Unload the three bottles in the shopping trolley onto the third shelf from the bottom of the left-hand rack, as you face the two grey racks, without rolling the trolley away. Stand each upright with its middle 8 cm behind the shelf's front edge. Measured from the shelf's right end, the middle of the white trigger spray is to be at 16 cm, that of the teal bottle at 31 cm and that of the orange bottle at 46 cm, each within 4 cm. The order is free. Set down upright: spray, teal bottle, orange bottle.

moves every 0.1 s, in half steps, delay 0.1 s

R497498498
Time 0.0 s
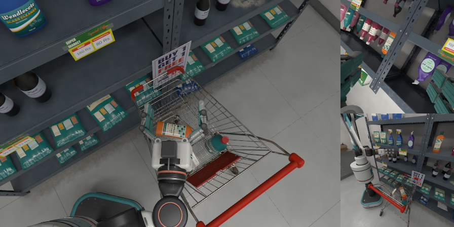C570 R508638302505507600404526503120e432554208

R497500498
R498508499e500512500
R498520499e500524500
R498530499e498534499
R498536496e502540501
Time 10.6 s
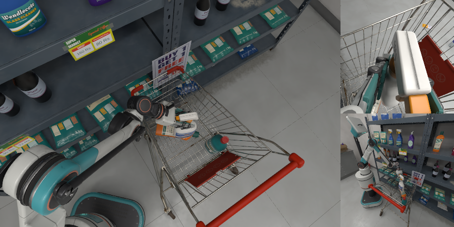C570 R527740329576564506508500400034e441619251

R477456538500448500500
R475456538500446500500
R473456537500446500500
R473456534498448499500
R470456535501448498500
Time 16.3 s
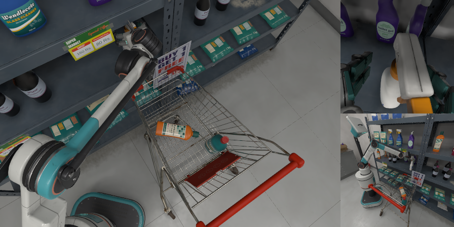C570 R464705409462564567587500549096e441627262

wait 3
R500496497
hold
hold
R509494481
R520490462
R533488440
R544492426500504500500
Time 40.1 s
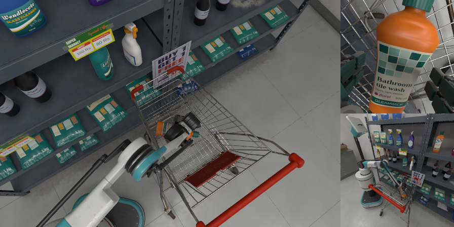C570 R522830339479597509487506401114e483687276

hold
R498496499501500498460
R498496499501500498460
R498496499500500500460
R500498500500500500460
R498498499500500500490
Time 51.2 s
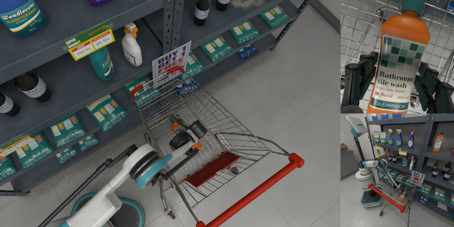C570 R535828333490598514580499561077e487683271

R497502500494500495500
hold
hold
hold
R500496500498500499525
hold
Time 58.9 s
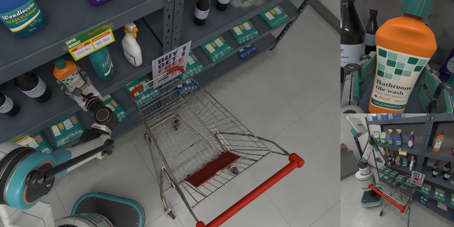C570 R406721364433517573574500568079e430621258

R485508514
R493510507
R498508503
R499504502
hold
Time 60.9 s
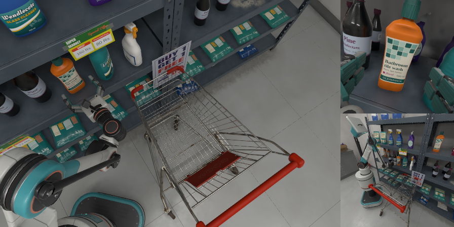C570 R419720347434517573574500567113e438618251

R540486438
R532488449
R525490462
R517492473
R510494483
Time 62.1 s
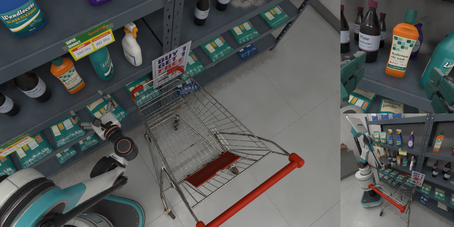C570 R428718334433517573574500568113e442615243

hold
hold
hold
hold
hold
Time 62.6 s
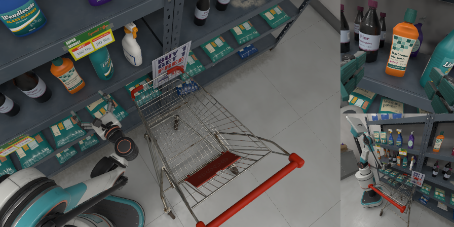C570 R428718334433517573574500568113e442615243

hold
hold
hold
hold
hold
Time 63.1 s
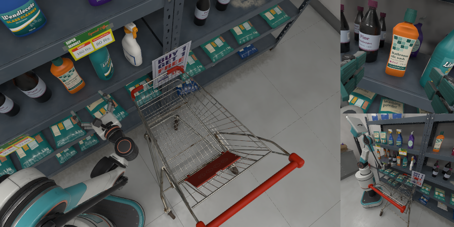C570 R428718334433517573574500568113e442615243

done
